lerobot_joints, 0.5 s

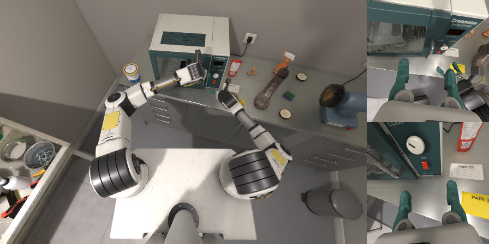R joints 74 131 77 97 -162 36 -143, 585 -213 114, 81 13 -58, 16 -99 0, 72. L joints 22 108 97 95 38 -71 55, 573 -91 273, 65 -22 -73, -33 -94 -1, 72. Torso joints 802. Camera 1 -12 891, 43 1 -90, 1 -100 -1
{"right_j1.pos": 74.0, "right_j2.pos": 131.0, "right_j3.pos": 77.4, "right_j4.pos": 96.7, "right_j5.pos": -161.9, "right_j6.pos": 35.7, "right_j7.pos": -143.4, "right_grip.pos": 100, "left_j1.pos": 21.9, "left_j2.pos": 108.4, "left_j3.pos": 97.2, "left_j4.pos": 94.7, "left_j5.pos": 37.6, "left_j6.pos": -71.1, "left_j7.pos": 54.5, "left_grip.pos": 100, "t1.pos": 801.7}

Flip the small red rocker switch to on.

{"right_j1.pos": 76.6, "right_j2.pos": 130.2, "right_j3.pos": 75.9, "right_j4.pos": 99.6, "right_j5.pos": -161.4, "right_j6.pos": 36.6, "right_j7.pos": -143.5, "right_grip.pos": 100, "left_j1.pos": 22.1, "left_j2.pos": 108.3, "left_j3.pos": 97.3, "left_j4.pos": 94.8, "left_j5.pos": 37.7, "left_j6.pos": -71.2, "left_j7.pos": 54.5, "left_grip.pos": 100, "t1.pos": 800.4}
